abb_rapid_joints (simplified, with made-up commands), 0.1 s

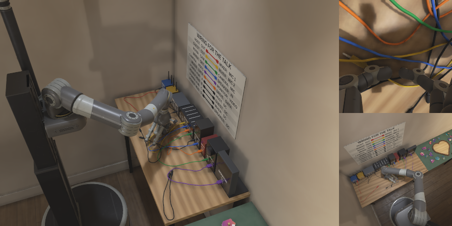R joints 43 105 77 90 108 -104 50, 600 12 11, -11 -11 -99, -83 -54 15, 12, tips 0 -19 158, 30 125 157, 0 16 160, -30 125 157. Torso joints 924. Base. Camera 155 -1349 1382, 26 72 -64, 94 -35 -1
MoveAbsJ [43.3,105.0,76.9,90.1,108.0,-104.3,49.6], v10, fine, tool0;
g_MoveTo 11.7;
Set_thumb [0.0,-18.6,157.8];
Set_index [30.3,124.9,156.9];
Set_middle [0.0,16.3,160.2];
Set_ring [-30.3,124.7,156.8];
Set_torso [923.8];
Set_base [0.0,0.0,0.0];

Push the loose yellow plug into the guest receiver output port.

MoveAbsJ [42.0,104.8,76.6,89.8,108.2,-103.8,50.8], v60, fine, tool0;
g_MoveTo 11.5;
Set_thumb [0.0,-18.4,157.7];
Set_index [30.3,124.8,157.0];
Set_middle [0.0,16.6,160.4];
Set_ring [-30.3,124.7,156.9];
Set_base [0.1,0.0,0.0];
